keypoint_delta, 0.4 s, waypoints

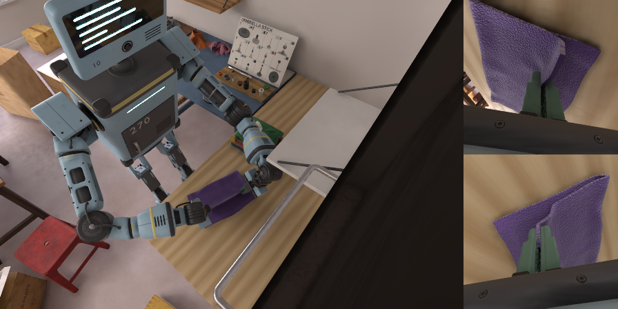R -159 1025 430, 0 92 39, -47 -34 82, 3. L 14 1028 535, -50 86 9, 47 35 -81, 3. Base. Camera 1854, -3 81 58, 100 4 0

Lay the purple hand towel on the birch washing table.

R509519484496497509492491515 L511518483492495514496497506 B500500500
